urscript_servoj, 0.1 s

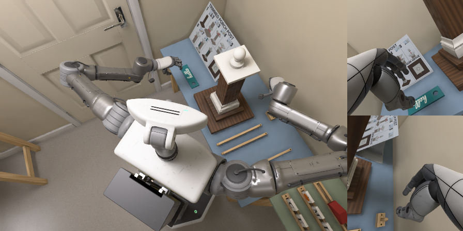R joints 82 72 -100 127 40 -51 67, 610 -232 951, 4 -17 -99, 91 41 -3, 17, tips 15 27 134, 16 74 135, 6 47 81, -11 43 71. L joints 19 80 -57 116 -17 -9 84, 542 300 860, 31 -21 -93, -76 53 -37, 54, tips 13 -16 134, 25 -86 135, 6 -86 135, -11 -86 131. Torso joints 719. Base. Camera -39 -141 1997, 27 25 -93, 51 -86 -8
servoj([1.4239, 1.2641, -1.7377, 2.2151, 0.7041, -0.8981, 1.1650]) # right
rq_move(213) # right
set_thumb([0.015, 0.027, 0.134]) # right
set_index([0.016, 0.074, 0.135]) # right
set_middle([0.006, 0.047, 0.081]) # right
set_ring([-0.011, 0.043, 0.071]) # right
servoj([0.3235, 1.3985, -0.9968, 2.0313, -0.2908, -0.1621, 1.4578]) # left
rq_move(123) # left
set_thumb([0.013, -0.016, 0.134]) # left
set_index([0.025, -0.086, 0.135]) # left
set_middle([0.006, -0.086, 0.135]) # left
set_ring([-0.011, -0.086, 0.131]) # left
set_torso([0.719])
set_base([0.000, 0.000, 0.0000])

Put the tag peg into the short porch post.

servoj([1.3030, 1.2522, -1.7867, 2.1066, 0.4942, -0.7158, 1.0711]) # right
rq_move(215) # right
set_thumb([0.014, 0.028, 0.134]) # right
set_middle([0.006, 0.047, 0.080]) # right
servoj([0.3244, 1.3993, -0.9973, 2.0318, -0.2902, -0.1621, 1.4581]) # left
set_middle([0.006, -0.085, 0.135]) # left
set_base([0.000, 0.000, 0.0001])
